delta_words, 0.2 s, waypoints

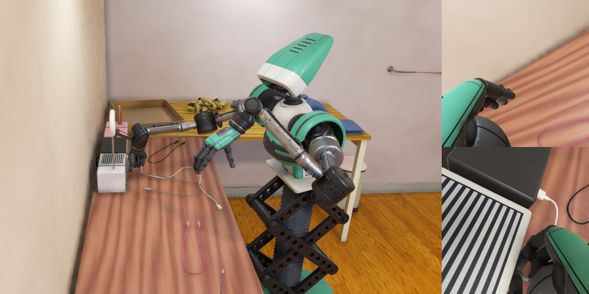R -339 864 1720, -15 95 -27, -8 26 96, 0, tips 16 38 105, 19 56 108, 6 45 63, -10 43 56, -22 42 51. L 20 573 1220, 0 100 0, 94 0 33, 96, tips 15 12 123, 21 -106 124, 4 -106 125, -12 -107 122, -28 -104 102. Base. Camera 893, 3 38 92, 100 -7 0

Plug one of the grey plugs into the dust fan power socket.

R left 8 near 2 cw 2 tipleft 1t506526480i507474478m500500500r500500500l500499501 L left 1 down 1 tipaway 0 B500500500
